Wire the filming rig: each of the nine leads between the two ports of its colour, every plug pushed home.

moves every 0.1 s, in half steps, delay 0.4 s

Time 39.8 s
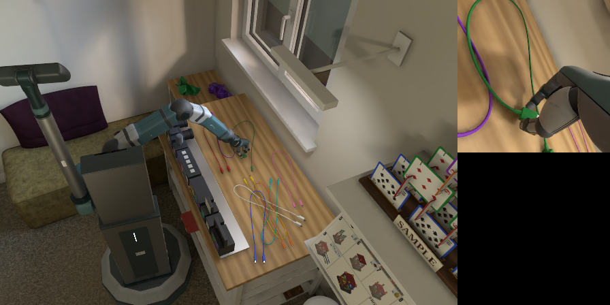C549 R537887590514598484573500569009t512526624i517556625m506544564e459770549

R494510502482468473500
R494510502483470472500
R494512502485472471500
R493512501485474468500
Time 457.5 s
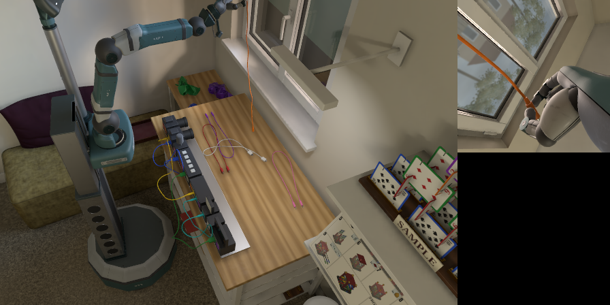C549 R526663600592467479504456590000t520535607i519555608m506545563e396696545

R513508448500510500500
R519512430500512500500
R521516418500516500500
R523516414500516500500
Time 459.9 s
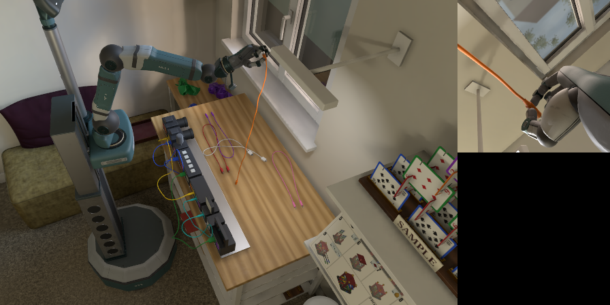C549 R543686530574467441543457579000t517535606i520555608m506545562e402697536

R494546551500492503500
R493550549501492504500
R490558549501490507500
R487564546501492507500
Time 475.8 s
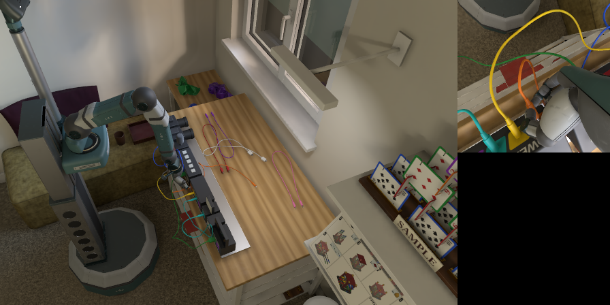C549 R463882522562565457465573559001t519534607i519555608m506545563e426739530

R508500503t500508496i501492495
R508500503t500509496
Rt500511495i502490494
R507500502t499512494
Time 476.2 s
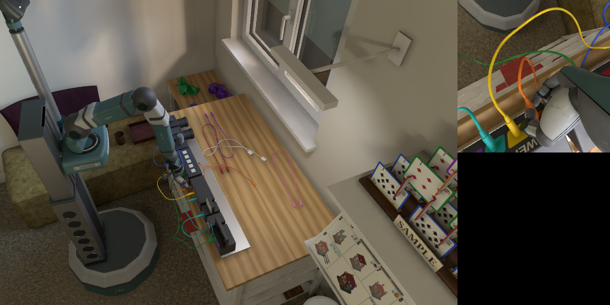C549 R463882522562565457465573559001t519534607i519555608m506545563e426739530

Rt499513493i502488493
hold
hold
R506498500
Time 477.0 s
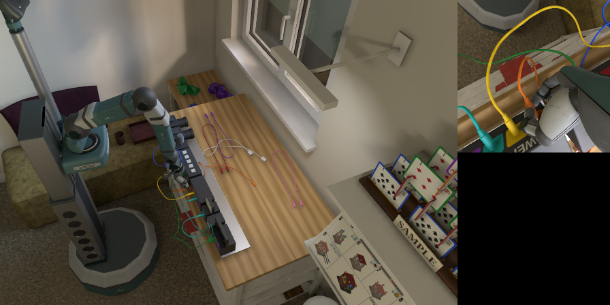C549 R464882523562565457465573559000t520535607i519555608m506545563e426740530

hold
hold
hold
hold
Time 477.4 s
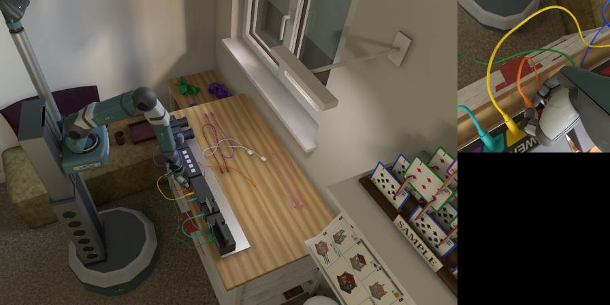C549 R464882522562565457465573559000t520535607i519555608m506545563e426740530

R504500502t499506497i501493496
R501500502t500501500i500499500
R500500500499498496500t500498500i500502500
R502500499499496493500t500495500i500504500
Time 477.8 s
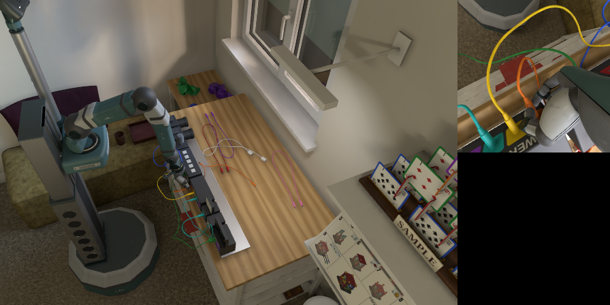C549 R465882522562565457465573559000t520535607i519555608m506545563e426739530

R500500497498494489500t500496501i500504500
R497500497498494486500t500497500
R495500497497494487500t499501500i499503500m500499503
R496500495496494490500t498502499m500499506
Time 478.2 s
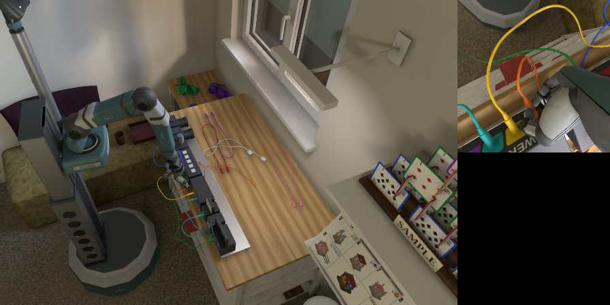C549 R464882523564564457466574558002t520534607i519556608m506545563e426739530

Rm500500507
R499500498500500497500m500500506
Rm500500506
R500500500500500500500
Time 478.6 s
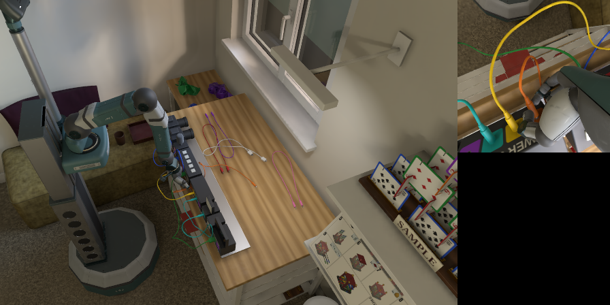C549 R464881522571557459470577556007t520531607i519561608m506544564e426740530

Rt499505500i500494500m500500503
R502500499
R503500497
Rt500498500i500499499
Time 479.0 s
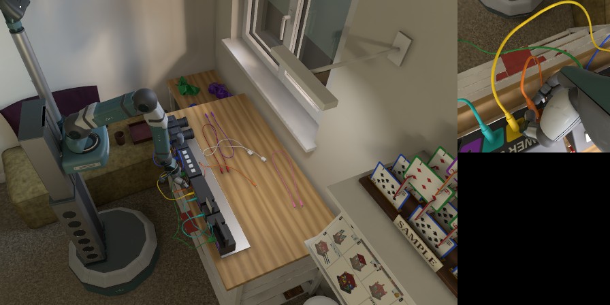C549 R464881522573555460471578555005t518532607i518562608m507544572e426741529

R502500499t501507495i502490494m500500499
Rt502517488i504482487m500500497
Rt503523484i505478483
Rt503521485i505479484m500500497
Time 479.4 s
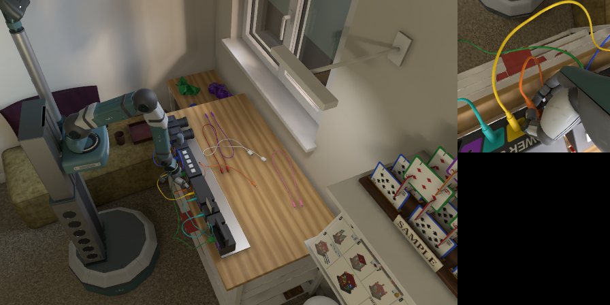C549 R464881521573555460471578555000t517536607i518558609m507544574e426741529

Rt503519488i504481487m500500497
Rt502515491i503484490m500500497
Rt501511494i502488493m500500497
Rm500500497
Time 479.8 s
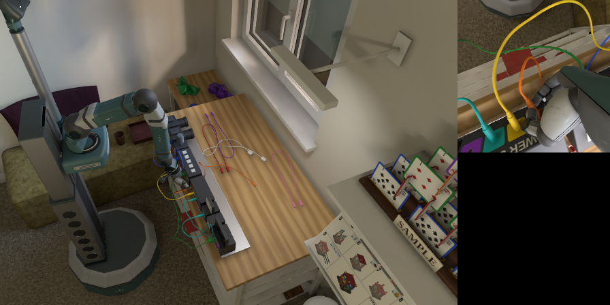C549 R465881521573555460471578555000t518536606i519557608m507544572e426741529

Rm500500497
Rt501512493i500488492m500500497
Rt502515491i500486491m500500497
R500502500501504502500t502518488i501482487m500501498
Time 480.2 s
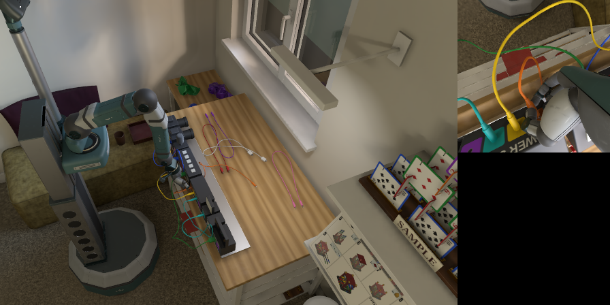C549 R465881521573555460471578555000t518536606i519557608m507544568e426741529

R504498505507516505500t503516490i503484489m500501498
R505494509512528508500t502514492i503486491
R508496509508520506500t502512493i502488492
R509496508503506503500t502515491i503485490
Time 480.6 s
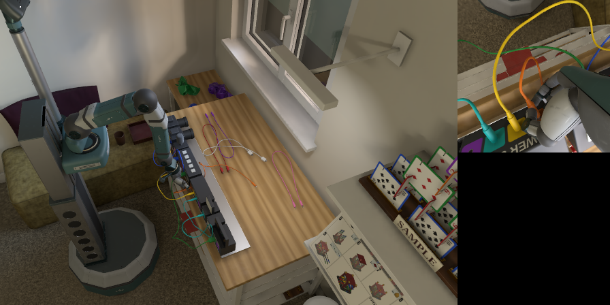C549 R464882521572556459471578555000t518536606i519556609m507544564e426741529

R511498506500498503500t502517490i503483488
R512498505500496503500t502519488i503481486
R515496505498496501500t502521486i504479484
R517496507498494501500t502523484i505478482
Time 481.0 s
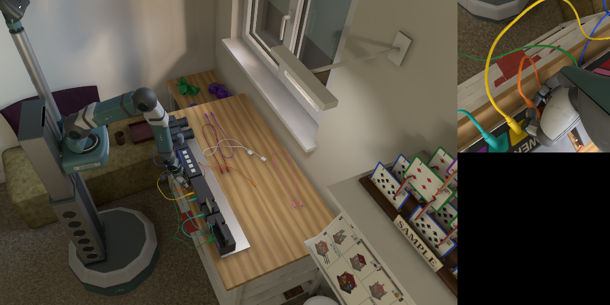C549 R464882522564562454475573563000t519536606i519556609m507545563e426740530

R515496505498496501500
R515496505
Ri505477482
hold
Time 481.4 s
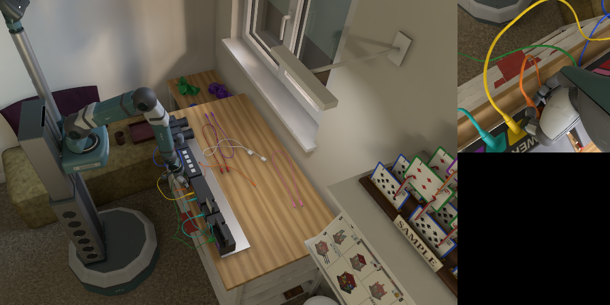C549 R465882522563563455472573562000t520537606i519556608m507545562e426740530

hold
R515496502496490501500
R518498503493480504500
R520498504494484502500
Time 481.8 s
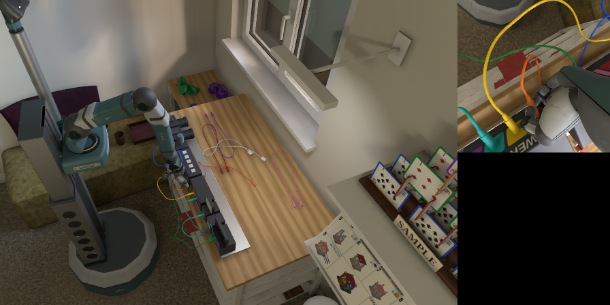C549 R465882523563563455470573562000t521537606i519556608m507545562e426740530

R521496506498492501500
R522496507498496501500
R525496507498496501500
hold
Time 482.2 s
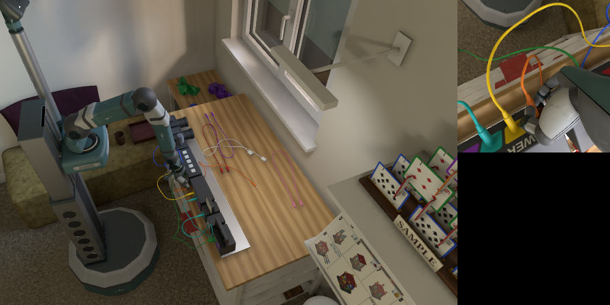C549 R465882523565564459464574557000t522537606i519556608m507545562e426740530

hold
hold
Rt498512493i502487492
R515496502t499500500i500499500
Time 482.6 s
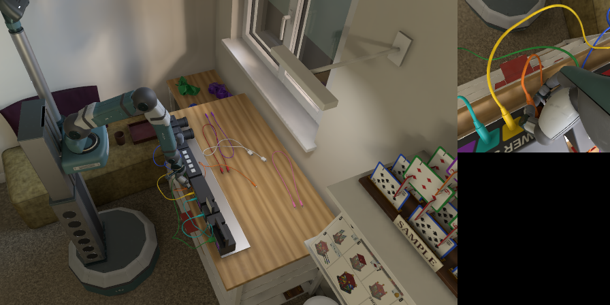C549 R466882523565565460460573555000t523537605i519556608m507545562e426740530

R511496501t500498500i500502500
R503496500t500495501i499504500
R492492499t498490500i499511499m500499503
R482482500t496489500i498511499m500497505
R473470503t495494500i498507500m500499509
R467458502m500499507
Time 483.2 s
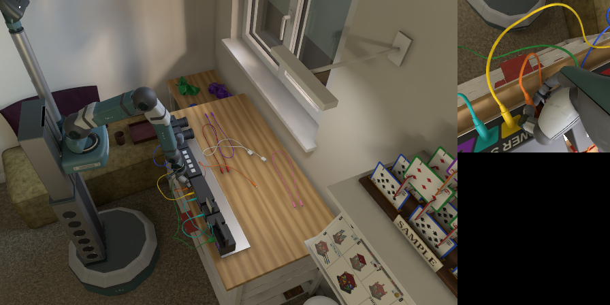C549 R467881524565564460461574555000t524536606i519557608m507545562e426740531

R469444495502504499500i500499501m500501506
R478434490503510497500t498501500i500499500
R506424495506520495500
R537420500509528492500
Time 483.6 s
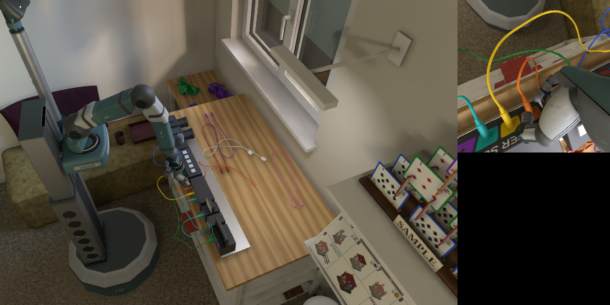C549 R465879524566564460461574555014t521526606i518567607m507543566e424736531

R565432507515538490500m500500501
R583448510518544487500
R593470512522548486500
R594488513524550485500
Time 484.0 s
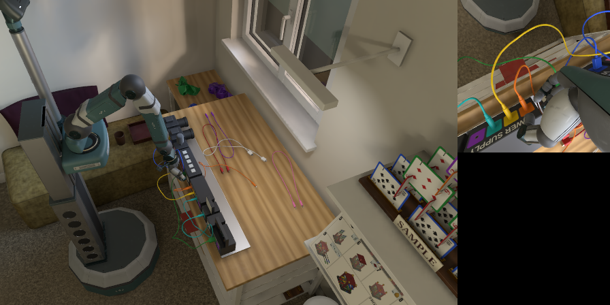C549 R460864523564564457467573559014t517527606i517567608m507543573e415723530

R593496514525550486500
R590498514526548485500
R590498514528548483500
R590500514529548485500
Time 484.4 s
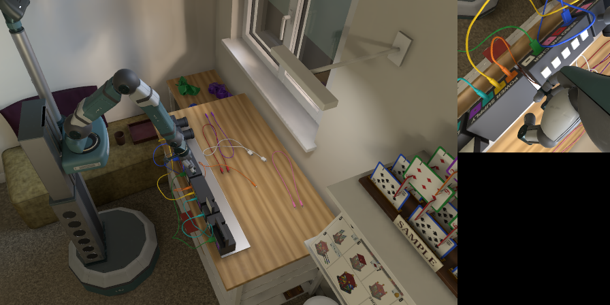C549 R476852524554565446495566575013t517527606i517567608m507543574e411720530

R590500514529546485500
R588500513531546484500
R588500513534546484500
R586502513532542485500
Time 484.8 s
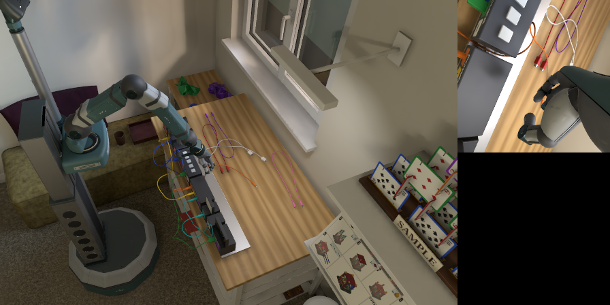C549 R493852526542570442526552581013t517527606i517567608m507543574e417727531

R580516512531536486500
R570534510526530488500
R560560508520522490500
R550578509513516494500
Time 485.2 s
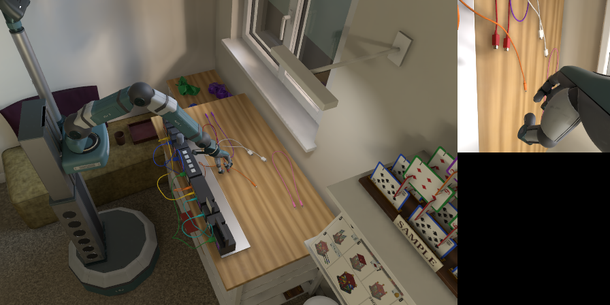C549 R512852529530579447559529576013t517527606i517567608m507543574e424736531

R543586507512510495500
R538582507509508495500
R527566506506506495500
R517544504
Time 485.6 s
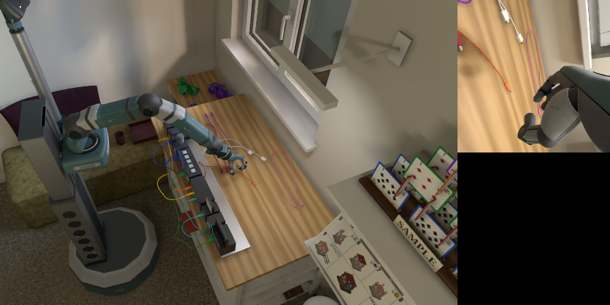C549 R530859532524588458580507560013t517527606i517567608m507543574e430750531

R508522503502500499500
hold
hold
hold
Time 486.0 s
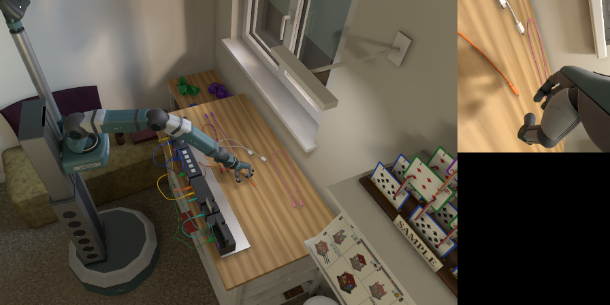C549 R538875533523590463584501554013t517527606i517567608m507543574e435770531

B504500500
B516500500
R500502500500500500500 B528500500
B531500500
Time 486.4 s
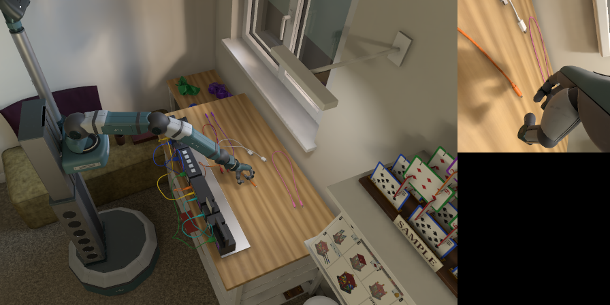C549 R539878533523590463584500554013t517527606i517567608m507543574e435774531

R503504500 B521500500
hold
hold
hold
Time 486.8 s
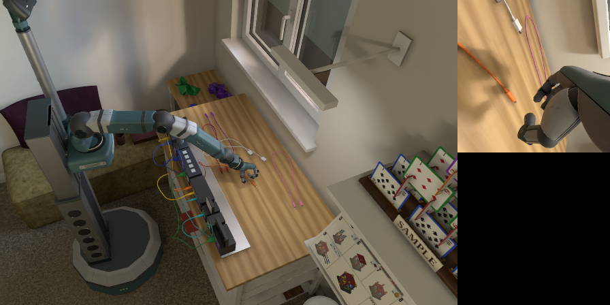C549 R545877535524590463584500554013t517527606i517567608m507543574e441774533

hold
hold
hold
hold
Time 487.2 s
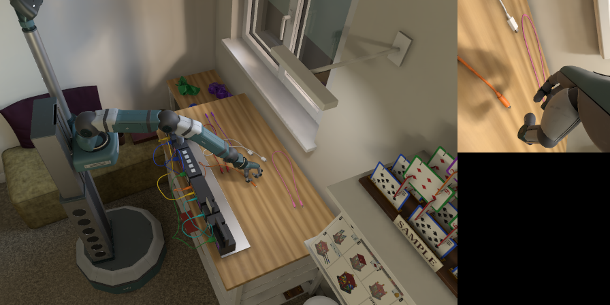C549 R550877536524590463584500554013t517527606i517567608m507543574e446774534

hold
R501514504
R502530509503500500500
R503546513503502500500
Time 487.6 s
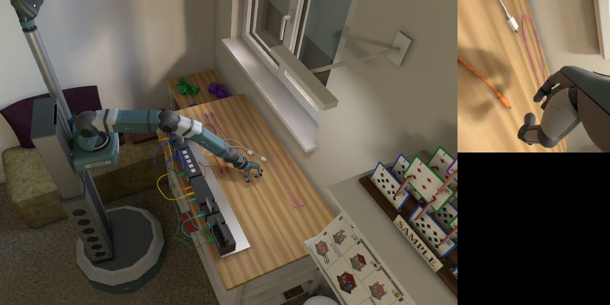C549 R550878537523590463584500554013t517527606i517567608m507543574e446774534

R505556514503502500500
R505552512
R501542507502500499500
R500528503
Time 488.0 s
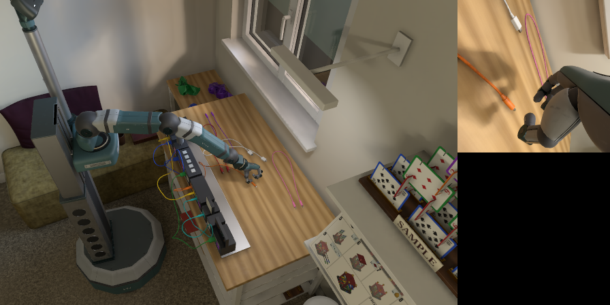C549 R550882538523590464584500554013t517527606i517567608m507543574e446778535

R501518502
R500510500
hold
hold
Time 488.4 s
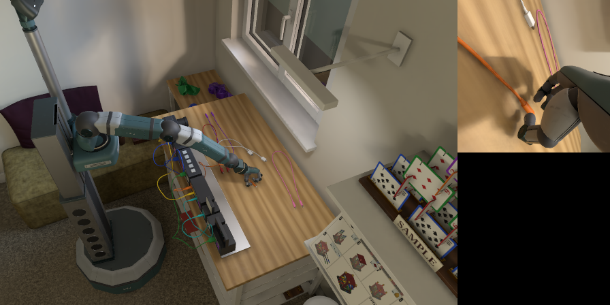C549 R551893540523591465585499553013t517527606i517567608m507543574e445790536

Rt501504500i501495500
hold
hold
Rt500503500i500495500
Ri500495500
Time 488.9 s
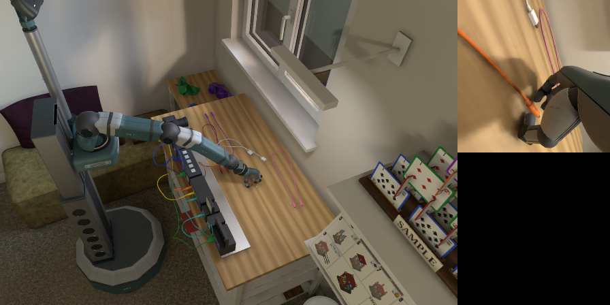C549 R551894540523591465585499553013t517527606i517567608m507543574e445794536

Rt499498500
Rt500496500i501495500
Ri501496500
Ri500496500
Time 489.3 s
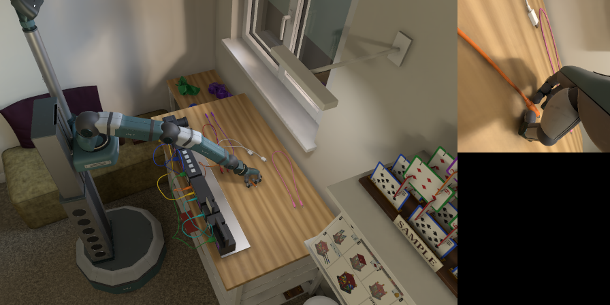C549 R551894540523591465585499553007t518531606i518562607m507543574e445794536

Ri500496500
Ri500496500
Rt500502500i500499500m500500499
Rt500505499i500498498m500500497
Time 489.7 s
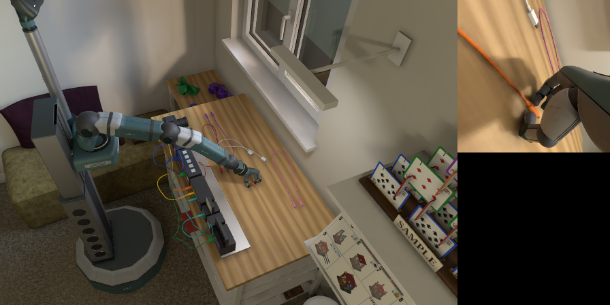C549 R551894540523591465585499553006t517529606i519557607m507543574e445794536

Rt500504499i500499499
R500500500497498500500t500502500m500500497
R501500502492492497500m500500497
R500502503486484491500
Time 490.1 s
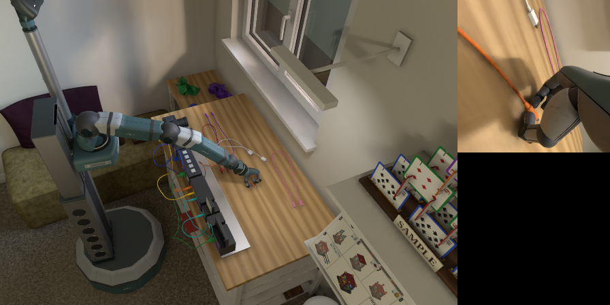C549 R551894540523591465585499553005t518528606i519553607m507543574e445794536

R498502501480478486500m500500498
R496504501477476483500
R496504501476476479500t500501499i501497499m500500498
R496506501477480480500t500502499
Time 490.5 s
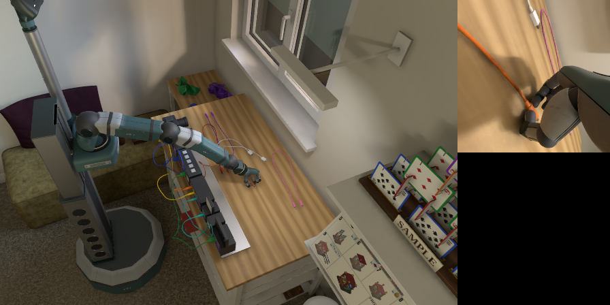C549 R551894540524590464584499555002t518531606i519554607m507544571e445793536

R497506500484486485500m500501498
R497506500489492491500i500496498m500501498
Rt500502499m500500497
Rm500500497
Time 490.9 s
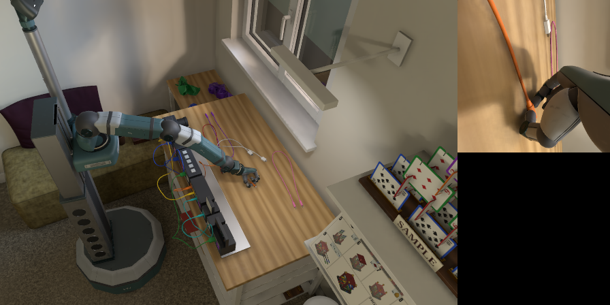C549 R551894540540581456574500567002t518531606i519554607m507544569e445790537

R500506500500500500500
hold
Rt501506497i502492496
Rt501511494i503487492m500500501
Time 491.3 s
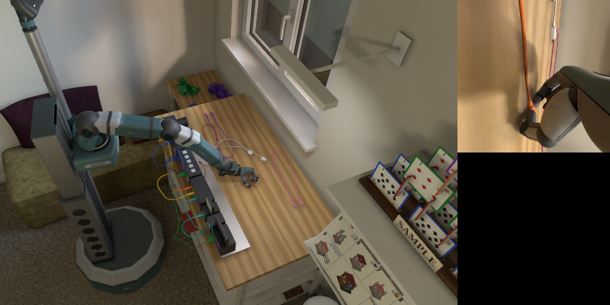C549 R551893540552571452568500574002t518532606i519554608m507544566e445790537

Rt501513493i503485491m499500500
Rt501514492i503484490
Ri503484490
Rm500501499
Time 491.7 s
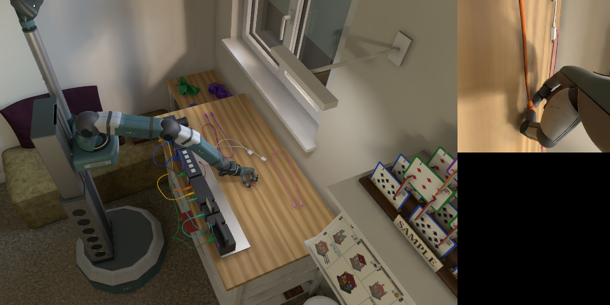C549 R551893540552571452567500574002t518532607i519554608m507544564e445790537

hold
R500502497
R500496497
R499484498
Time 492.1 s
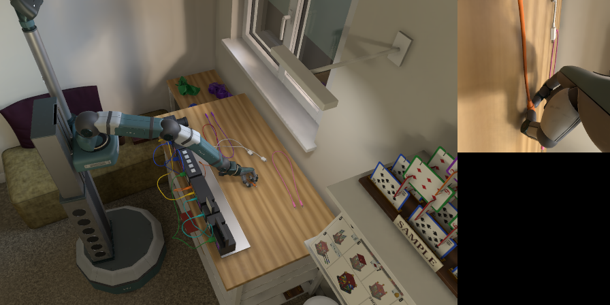C549 R551893540552571452567500574001t517533607i519554608m506544564e445790537

R497466500t501512492i503485490
R487444501499498498500t501508495i502489493m500500499
R473426503497498497500t501505496i502491494
R460410503498498494500t500506496i502490494
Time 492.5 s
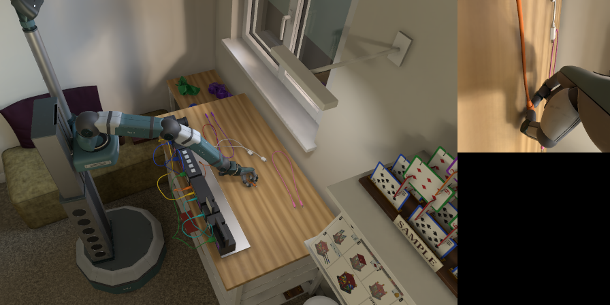C549 R551893540552571452568500574002t518533607i519554609m506545563e445789537

R447396504498496494500t500508495i501489493
R439390503498496494500t500509494i498488492m500500501
R435390501496496495500t501510494i498487491
R431394500494496500500t502512493i500485489
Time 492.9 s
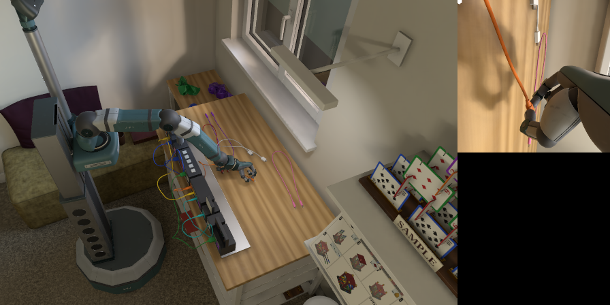C549 R547879541554569452566499575001t518533607i522554609m506545562e446775538

R425398497493496504500t503513492i502483488
R418402492492494507500
R413406489489494509500i503484488
R412408487491494511500t501514491
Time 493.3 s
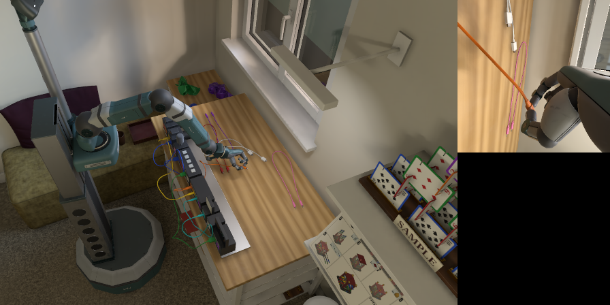C549 R534856542559566452564499577001t517534607i520554609m506545563e440748538

R412408487491494514500
R412410487491494514500
R412410487491494514500
R409414487490494516500
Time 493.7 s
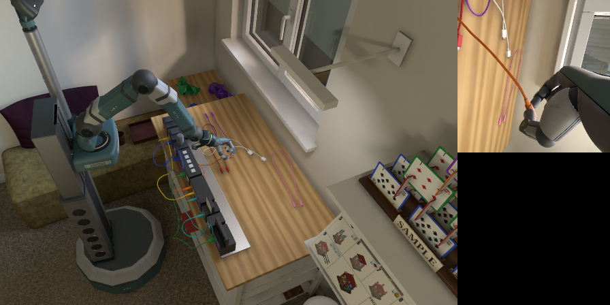C549 R516835541558565451560506580002t520533608i519554609m506545563e426724538

R403424487490492522500
R396440488488492529500
R389460489488490537500
R386474488487488543500
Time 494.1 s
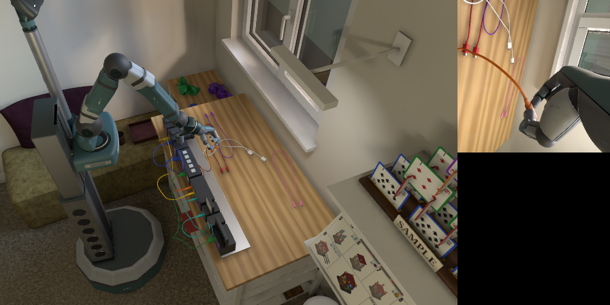C549 R499818539555566449556516581002t520533608i519554609m506545563e404705535

R387480487487488546500
R406484490489490539500
R432490493493492528500
R462494496496496517500
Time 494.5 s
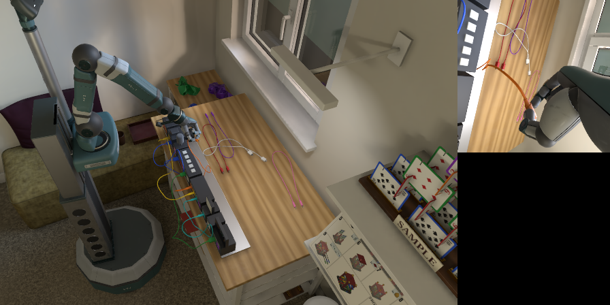C549 R473805537543573446543536583002t520533608i519554609m506545563e379695533

R485496498498500510500
hold
R502500499
hold
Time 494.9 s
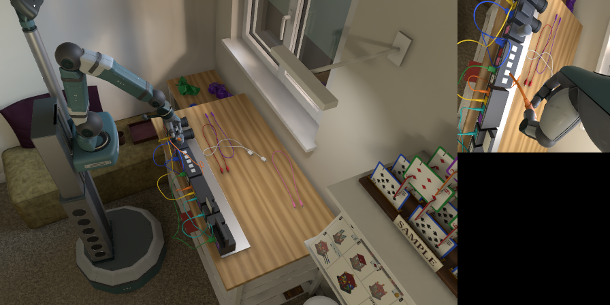C549 R455802535530577444528549583002t520533608i519554609m506545563e365693531

Rt498514491i504484488
hold
R501500502500500500500
hold
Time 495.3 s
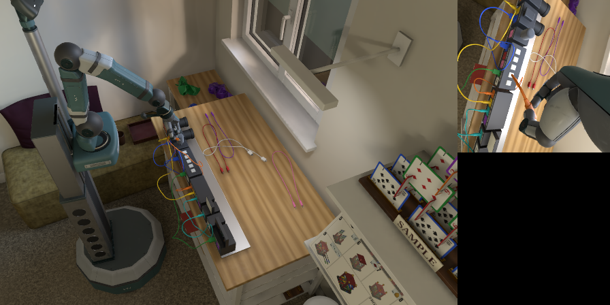C549 R453802534527578444526551582002t520533608i519554609m506545563e364693531

hold
hold
R500480500
R502454499
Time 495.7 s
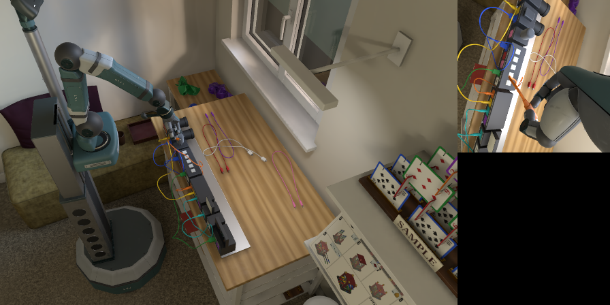C549 R453802535527578444526551582002t519533608i519554609m506545563e364693531

R500420500500500503500
R500394500500500506500
R499382498500500506500
R500382497
R499390496
